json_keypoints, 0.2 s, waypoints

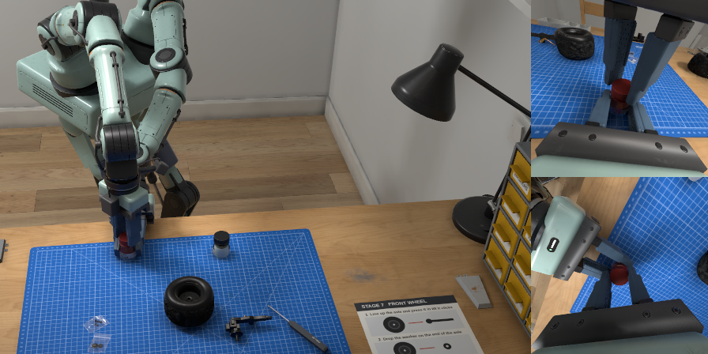R 424 -471 811, 0 0 -100, 100 -6 0, 32. L 423 -469 771, 58 -74 -34, -79 -62 0, 33. Camera 1289 -1287 1798, -45 68 -58, 81 58 5
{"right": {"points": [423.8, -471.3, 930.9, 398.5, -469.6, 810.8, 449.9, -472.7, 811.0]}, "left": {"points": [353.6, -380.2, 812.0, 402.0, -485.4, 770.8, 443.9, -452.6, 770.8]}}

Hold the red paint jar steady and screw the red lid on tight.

{"right": {"points": [423.9, -471.0, 929.2, 406.7, -457.7, 809.1, 441.8, -484.6, 809.3]}, "left": {"points": [353.2, -380.4, 812.1, 405.1, -483.0, 771.0, 440.8, -455.0, 771.1]}}
